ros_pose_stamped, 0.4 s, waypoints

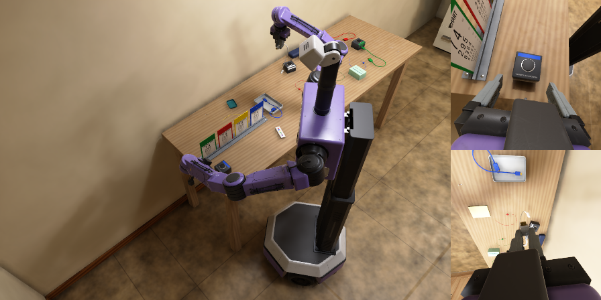R 280 -627 359, 1 -21 -98, 89 -44 10, 15. L 520 51 64, -40 -48 -78, -77 64 0, 94. Base. Camera 149 1069 1523, 18 -61 -77, -98 -20 -7
right_pose: {position: {x: 0.2797, y: -0.6272, z: 0.3589}, orientation: {x: 0.848, y: 0.520, z: -0.052, w: 0.090}}
right_gripper: {position: 0.0149}
left_pose: {position: {x: 0.5201, y: 0.0510, z: 0.0643}, orientation: {x: 0.401, y: -0.854, z: 0.141, w: 0.300}}
left_gripper: {position: 0.0937}
base: {forward: 0.0000, left: 0.0000, turn_left: 0.000}

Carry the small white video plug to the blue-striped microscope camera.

right_pose: {position: {x: 0.2662, y: -0.5226, z: 0.3493}, orientation: {x: 0.970, y: 0.240, z: -0.037, w: 0.007}}
right_gripper: {position: 0.0000}
left_pose: {position: {x: 0.5201, y: 0.0513, z: 0.0641}, orientation: {x: 0.401, y: -0.854, z: 0.141, w: 0.300}}
left_gripper: {position: 0.0940}
